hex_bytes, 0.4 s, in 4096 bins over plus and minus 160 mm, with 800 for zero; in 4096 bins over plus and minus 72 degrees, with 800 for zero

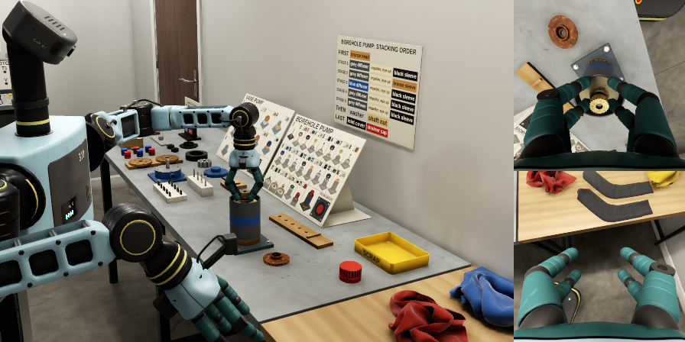R -24 468 723, 62 77 18, 27 0 -96, 56, tips 19 -36 131, 19 36 131, -19 36 131, -19 -36 131. L -33 549 1519, 0 100 0, -100 0 5, 21, tips 19 18 131, 19 -19 131, -19 -19 131, -19 19 131. Base. Camera 708, 0 30 95, 100 0 0

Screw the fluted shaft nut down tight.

8027FB8008008008007D58008008008008008008008008008008008007FA8017FF800800800B0880088D80180077A7FF80078D82D800872833800800800
